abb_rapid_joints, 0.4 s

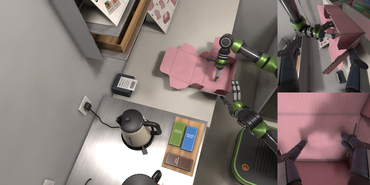R joints 12 11 92 41 -109 79, 526 -243 18, 8 0 -100, 15 -99 1, 94, tips 0 -57 145, 12 53 147, -12 56 145. L joints -32 -20 116 8 -48 -38, 433 -81 122, 54 -84 -7, 26 24 -94, 126, tips 0 78 144, 12 -74 147, -12 -74 147. Torso joints 624. Base. Camera 471 605 1386, 30 -36 -88, -91 -38 -16
T_ROB_R: MoveAbsJ [12.1,10.6,91.6,40.7,-108.8,79.1], vmax, fine, tool0;
T_ROB_R: g_MoveTo 93.9;
T_ROB_R: Set_thumb [0.0,-56.6,144.7];
T_ROB_R: Set_index [11.5,53.1,147.0];
T_ROB_R: Set_middle [-11.5,55.7,145.2];
T_ROB_L: MoveAbsJ [-31.7,-19.8,116.4,8.5,-48.0,-38.1], vmax, fine, tool0;
T_ROB_L: g_MoveTo 126.1;
T_ROB_L: Set_thumb [0.0,77.8,144.3];
T_ROB_L: Set_index [11.5,-74.2,146.5];
T_ROB_L: Set_middle [-11.5,-73.8,146.5];
Set_torso [624.4];
Set_base [0.0,0.0,0.0];

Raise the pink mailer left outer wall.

T_ROB_R: MoveAbsJ [11.9,10.1,90.1,39.8,-107.1,77.7], vmax, fine, tool0;
T_ROB_R: g_MoveTo 91.7;
T_ROB_R: Set_thumb [0.0,-55.3,145.6];
T_ROB_R: Set_index [11.5,53.5,146.9];
T_ROB_R: Set_middle [-11.5,54.0,146.5];
T_ROB_L: MoveAbsJ [-36.9,-16.2,115.9,3.0,-51.4,-31.4], vmax, fine, tool0;
T_ROB_L: Set_thumb [0.0,72.3,146.3];
T_ROB_L: Set_index [11.5,-74.1,146.5];
T_ROB_L: Set_middle [-11.5,-74.1,146.3];
Set_torso [623.4];
Set_base [0.1,0.0,0.0];
